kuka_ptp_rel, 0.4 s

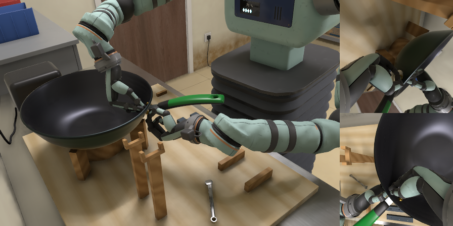R joints 70 40 -56 81 122 -92 128, 507 -30 1017, -41 78 -46, 44 -27 -86, 0, tips 10 36 104, 18 39 104, 3 39 105. L joints 29 22 -27 91 110 -54 125, 495 -19 1001, 15 -88 45, -19 43 88, 0, tips 15 -33 89, 16 -42 90, 6 -37 56. Torso joints 302. Base. Camera 831 484 1397, -52 -65 -56, -75 66 -7

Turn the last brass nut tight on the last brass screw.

R: GRIP(0.1)
L: PTP_REL {A1 0.03, A2 0.07, A3 -0.03, A4 0.16, A5 -0.33, A6 0.14, A7 -0.02}
L: GRIP(0.2)
L: SET_thumb({thumb_x -0.4, thumb_y 3.8, thumb_z 2.1})
L: SET_index({index_x -0.6, index_y -3.0, index_z 2.1})
L: SET_middle({middle_x 0.0, middle_y 0.0, middle_z -1.5})
